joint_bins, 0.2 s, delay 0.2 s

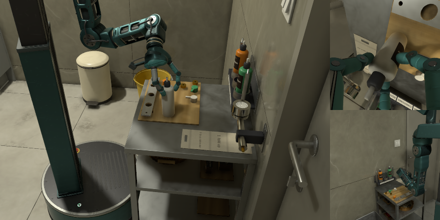R joints 29 -2 115 -58 -92 -86, 322 -295 117, 19 -46 -86, 63 73 -25, 43, tips 0 -30 152, 26 15 151, -26 15 152. Torso joints 736. Base. Camera 53 -1251 773, 21 77 -60, 97 -26 1

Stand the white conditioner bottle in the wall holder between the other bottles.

128 144 135 149 131 87 49 128 128 128 128 128 128 128 128 128 128 128 128 128
